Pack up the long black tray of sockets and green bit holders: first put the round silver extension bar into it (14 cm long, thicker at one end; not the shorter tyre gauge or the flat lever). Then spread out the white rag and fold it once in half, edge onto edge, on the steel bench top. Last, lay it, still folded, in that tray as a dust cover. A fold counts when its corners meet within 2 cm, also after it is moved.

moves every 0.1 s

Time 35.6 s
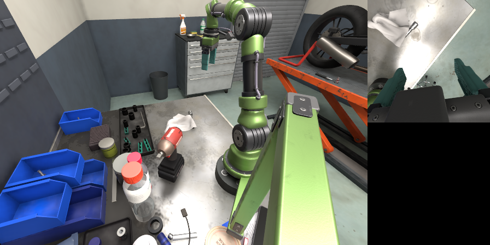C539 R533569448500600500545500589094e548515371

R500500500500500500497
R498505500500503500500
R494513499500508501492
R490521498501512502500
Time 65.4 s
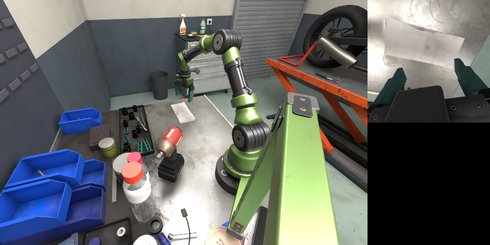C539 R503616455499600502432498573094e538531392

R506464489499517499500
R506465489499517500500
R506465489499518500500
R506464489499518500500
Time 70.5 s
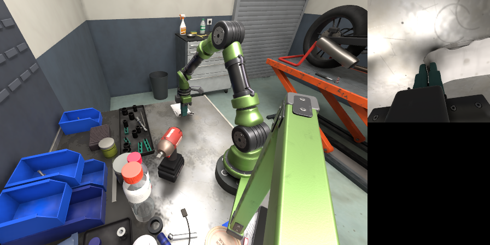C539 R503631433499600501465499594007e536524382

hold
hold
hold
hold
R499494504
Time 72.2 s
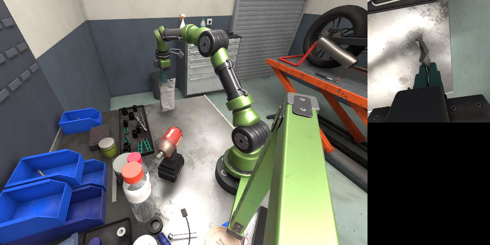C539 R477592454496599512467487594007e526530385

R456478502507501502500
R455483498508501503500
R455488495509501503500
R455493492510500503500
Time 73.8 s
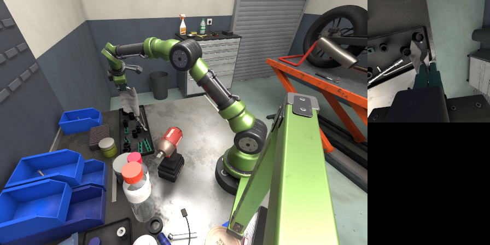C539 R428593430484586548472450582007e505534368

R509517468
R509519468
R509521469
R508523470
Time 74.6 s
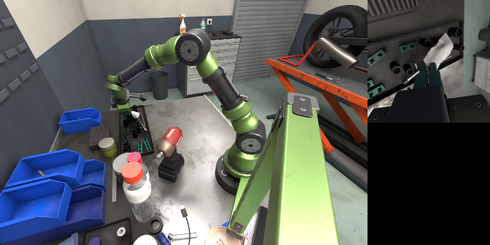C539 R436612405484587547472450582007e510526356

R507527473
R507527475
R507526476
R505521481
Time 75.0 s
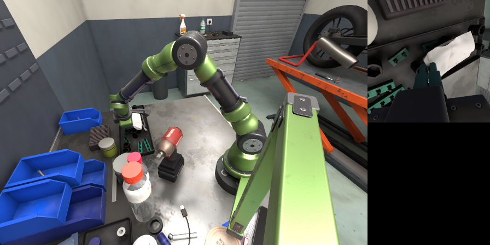C539 R439624394484587547472450582007e508526351

R504515486
R502508493
hold
hold
hold
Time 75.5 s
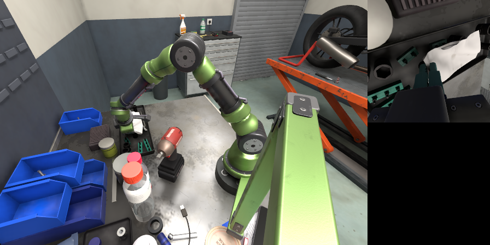C539 R439627392484587547472450582007e506527349

R500500500500500500513
hold
hold
hold
hold
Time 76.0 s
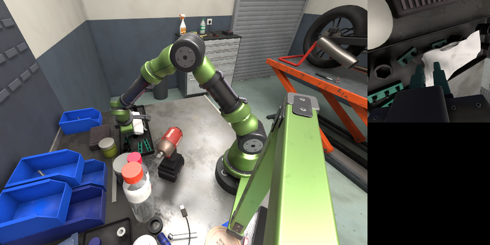C539 R439627392484587547472450582020e506527349

hold
R500498499
R501491497
R502483495499500500507
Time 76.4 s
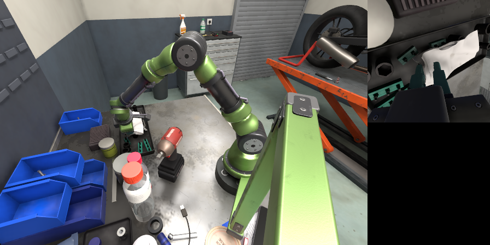C539 R440624391484587547472450582020e507526349

R504475496497500499500
R506470501495501498526
R508468509490501497500
R511470517485500495532
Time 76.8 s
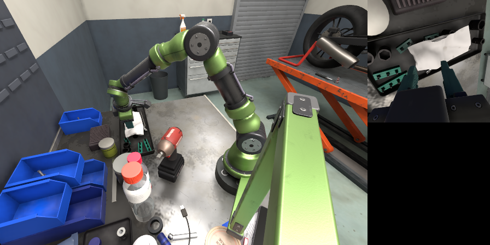C539 R442613392487591540472458586046e514522352

R511471522483500494500
R511472522483500494524
R511472522483499495500
R511473521483499495516
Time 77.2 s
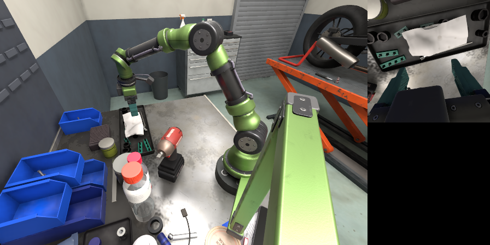C539 R447599402495599513469486594090e518522362

R509477518486500495500
R507483513489500496500
R504491508
R502497503
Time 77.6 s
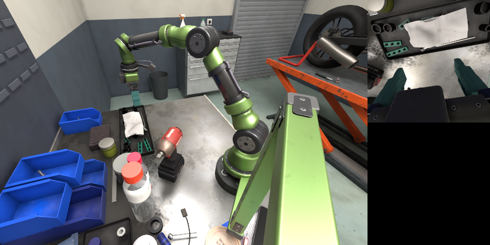C539 R450593407500600500468500595094e517525368

R501500500500500500500
R500500500
hold
hold
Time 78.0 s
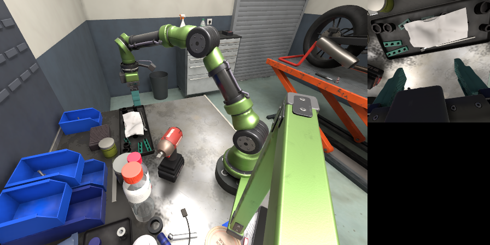C539 R450593407500600500469500595094e517525368

hold
hold
hold
hold
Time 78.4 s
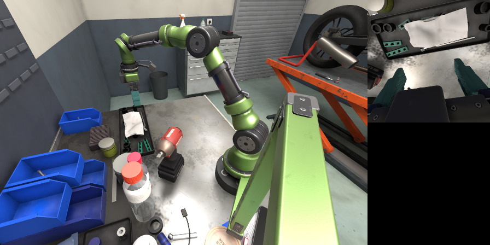C539 R450593407500600500469500595094e517525368

hold
hold
hold
hold
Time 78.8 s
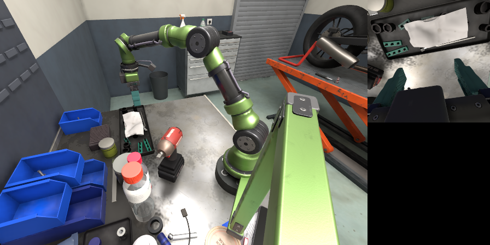C539 R450593407500600500469500595094e517525368

done
